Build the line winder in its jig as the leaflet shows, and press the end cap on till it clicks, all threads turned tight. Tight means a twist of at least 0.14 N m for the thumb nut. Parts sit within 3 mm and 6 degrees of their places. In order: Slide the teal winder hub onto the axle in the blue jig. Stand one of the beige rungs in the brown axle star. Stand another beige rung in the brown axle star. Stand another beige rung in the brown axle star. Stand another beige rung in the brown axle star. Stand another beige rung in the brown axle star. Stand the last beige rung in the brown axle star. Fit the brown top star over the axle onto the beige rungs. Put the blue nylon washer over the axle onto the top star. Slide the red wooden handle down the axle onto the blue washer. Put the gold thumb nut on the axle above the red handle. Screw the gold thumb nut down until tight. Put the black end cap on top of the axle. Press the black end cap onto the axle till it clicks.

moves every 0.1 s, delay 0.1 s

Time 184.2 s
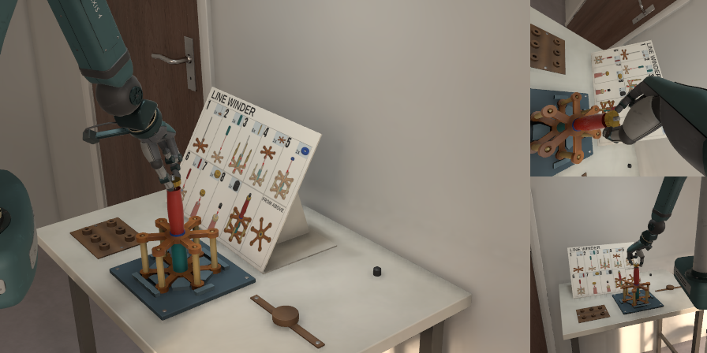C524 R453644574540592501502498600020t515522625i515570625m507544566e417516511

R493506495506469455500m499500506
R495504496506482470500m499500502
R498502498503493487500m500500502
hold
hold
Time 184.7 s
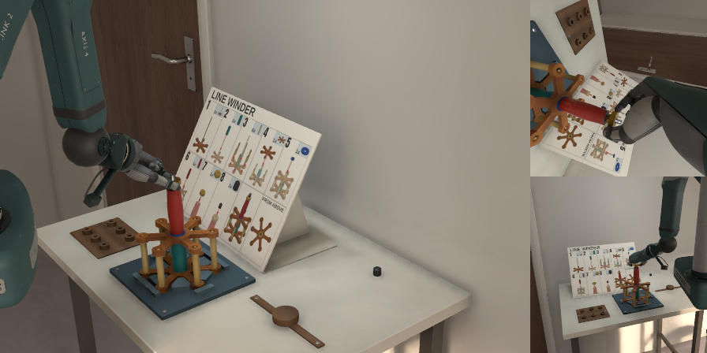C524 R452645573574561528465500594019t515523625i515571625m506543573e419522520

R501500500500501501500t500506500i500496500
R501499500499501502500
R500498500499502504500t500506500i500496500
R501498501498504508500t500500499i500496500
R504497503496513522500t500504499i500498500
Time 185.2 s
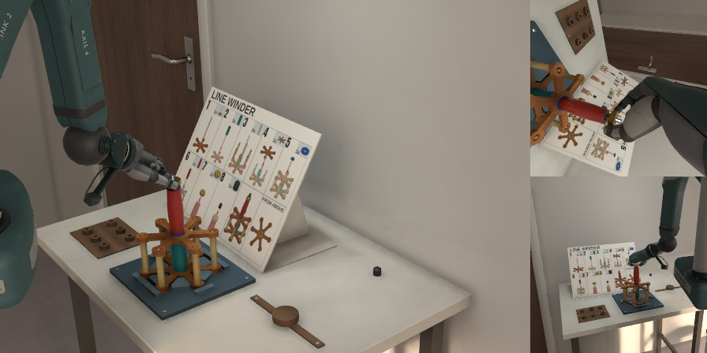C524 R452644573572564526467500594014t515526625i515568625m507543574e418521518

R506496505494525537500t501508498i501495499m500500499
R507494504497534543500t501513497i501492498m500500497
R507495503501540541500t502513497i501491498
R507497502507544537500m500500497
R506498499511546533500m500500497
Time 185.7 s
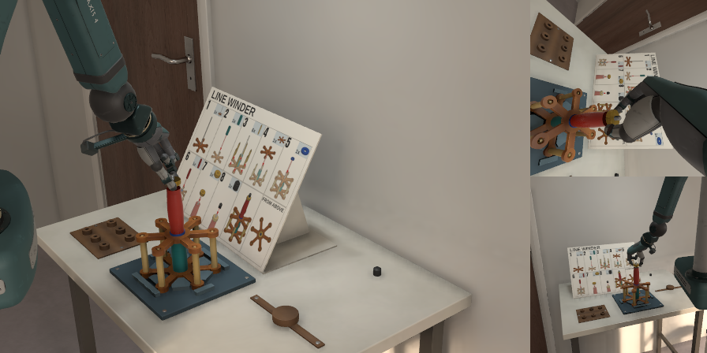C524 R453644574524597496520499598013t514527624i516566625m507543571e418515509

R506499496517547529500m500500497
R505500495522547527500m500500497
R504501493527545524500
R502503492533542521500i501490497m500500497
R501505491540538518500
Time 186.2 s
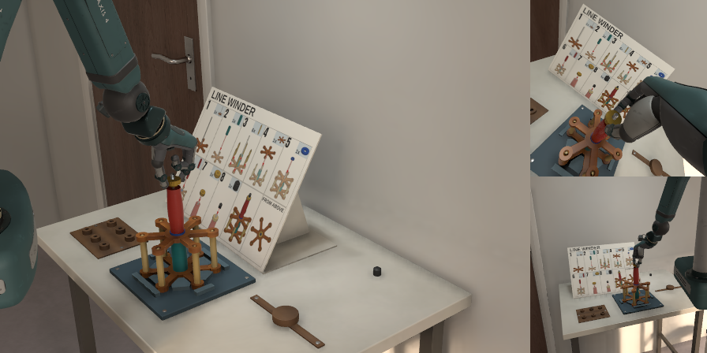C524 R454644573482593531585499552012t514527624i515567626m507543567e421517509

R500506491542531515500
R499504494529518509500m500501498
R500501497512507503500
hold
hold
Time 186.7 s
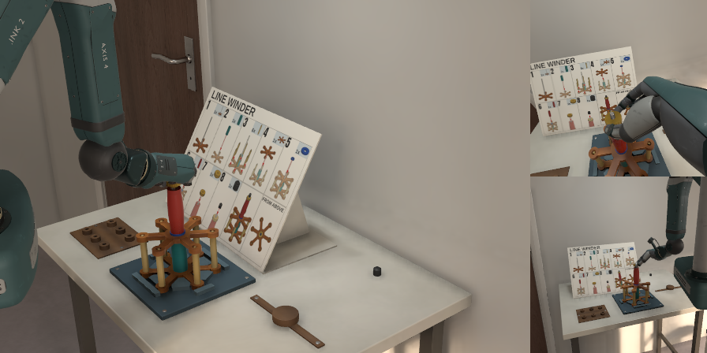C524 R454644572486565575598500518013t514527624i515566625m507544564e428525518

R500500500500500500500
hold
R500500500499499500500t502506499i501495499
R501499501497498499500t500501500i500499500
R501498503486492496500t500498500i500502500
R502496506470481491500t500497500i500504500
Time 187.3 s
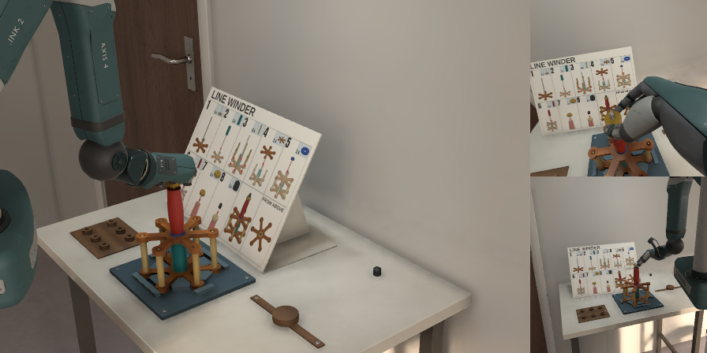C524 R454645572486568572598500520015t514526625i515567625m507544564e426523516

R501494508461470486500
R500495508461462482500i500501500
R498497507467458479500
R497498506473455477500
R495499504479454474500
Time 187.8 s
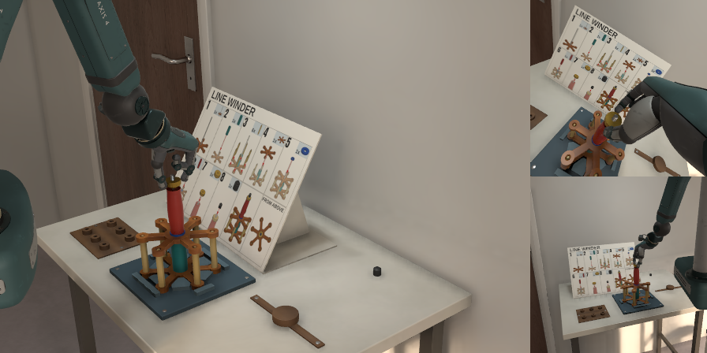C524 R454644574494600507563499578019t514523625i515569625m507544564e419515509

R493500503484453471500
R493501501489454467500t500500499m500500501
R492502499493456463500i500501500m500499505
R492504496499460459500m500499506
R492506495504465455500
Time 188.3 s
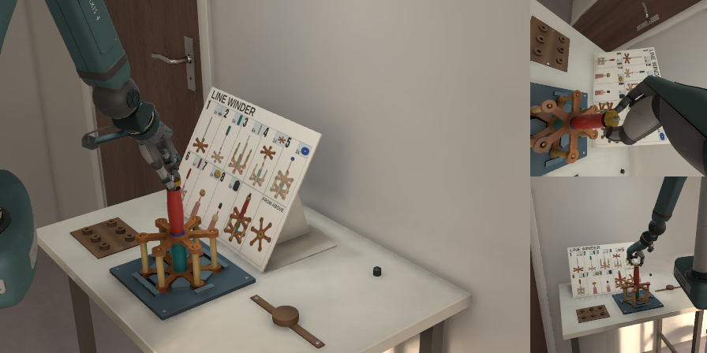C524 R453644574552585507488499599018t514523624i515570625m507543568e417516511

R494505495506475463500m500500504
R496503497504488480500t501500501m499500504
Rm499500504
hold
hold
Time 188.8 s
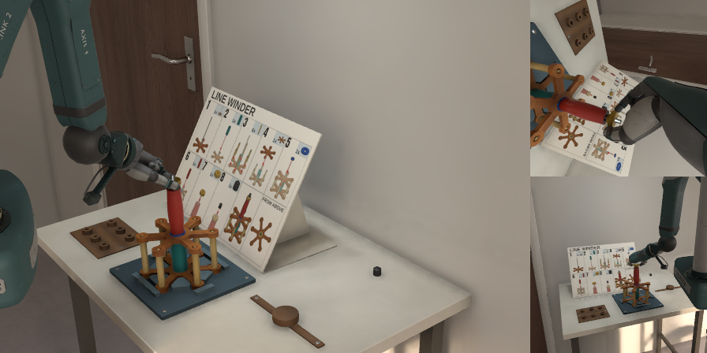C524 R452644573573563526466500594019t515523625i515571625m506543573e419521519

R501500501500501501500t500506500i500496500
R501500501499501502500
R501499501499502503500t500506500i500496500
R501499501498504507500t500500499i500495500
R504497503496514522500t500503499i500499500
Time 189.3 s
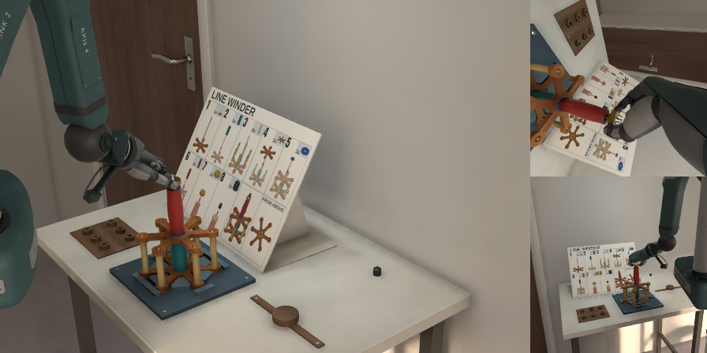C524 R452644573571566524468500595014t515526625i515568625m506543574e418520517

R506495505494526537500t500507498i500496499m500501499
R507494504498536543500t501513498i501493498m500500497
R507496503502542541500t502513497i501491497
R507497501508545537500i501490497m500500497
R507498499513547533500m500500497
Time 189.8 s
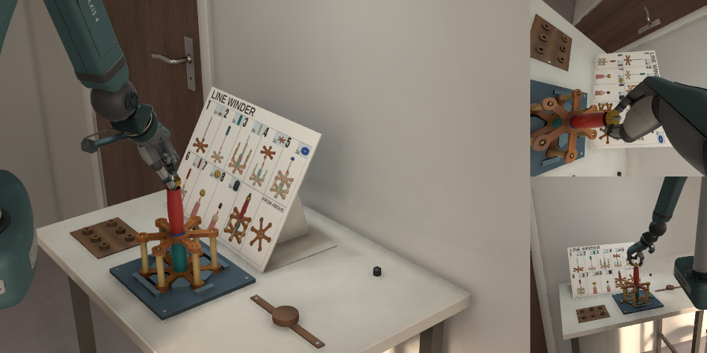C524 R453644574522597496523499597013t514527625i516567625m506543571e418515509

R506499496518548529500m500500497
R505500495523547526500m500500497
R503502493529545523500
R502504492535542521500m500500497
R500506491542537517500
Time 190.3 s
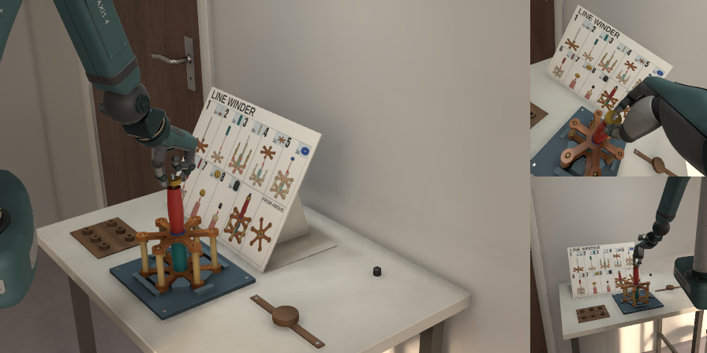C524 R454644573482592535587499549013t514527624i515567625m506543567e422517510

R500506491544530513500m500500497
R499504493531517508500
R500502497
R500500499503501500500i501491498m500502499
hold
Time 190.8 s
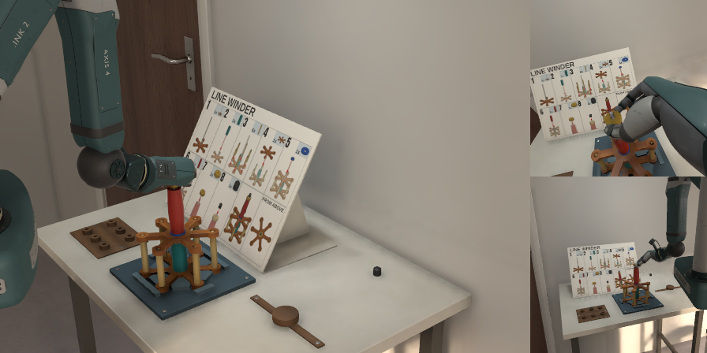C524 R454645572488561579599500515013t514527624i515567625m506544563e429527520

hold
hold
R500500500
R500500500499500500500t502506499i501495499
R500499501496499500500t500499500i500499500
R501498503485493497500t500498500i500502500
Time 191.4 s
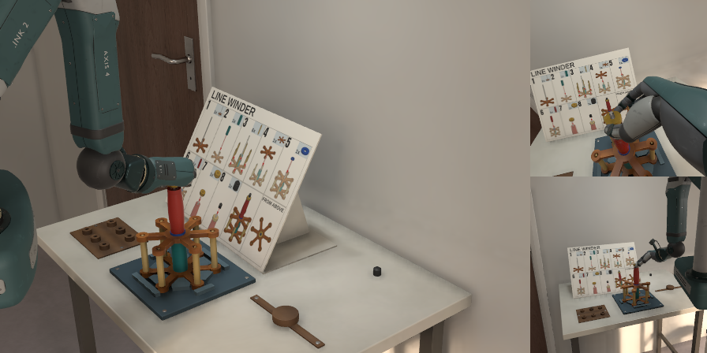C524 R454645572487562577599500516015t514526624i515567625m506545563e429527520

R502496507468481492500t500497500i500504500
R501494508458470486500
R500494508459462482500i500501500
R499495507465457479500
R497497506471454476500
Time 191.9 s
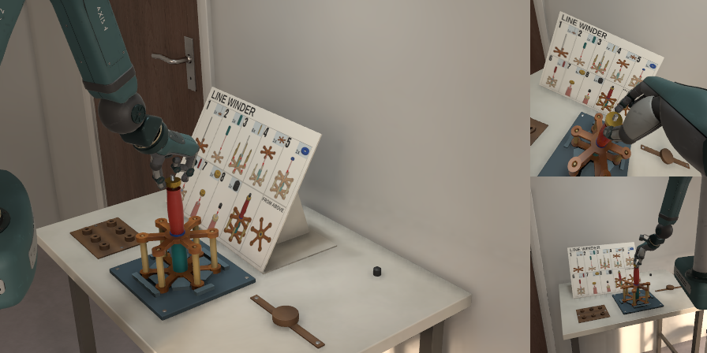C524 R454644574486597519577498564020t514523625i515570625m506545563e420516509

R495499505477452473500
R493500503482452470500t500501499
R493501501488453466500
R492503499493455462500t500501500
R492505497499459458500
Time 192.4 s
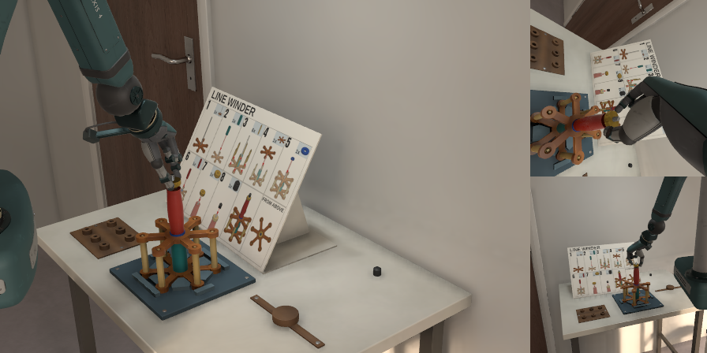C524 R453644574539592500503498600019t515523624i515570625m506545563e417515510

R492507496504464454500
R494505495506475461500
R496502497504488479500
R499500499
R500500499
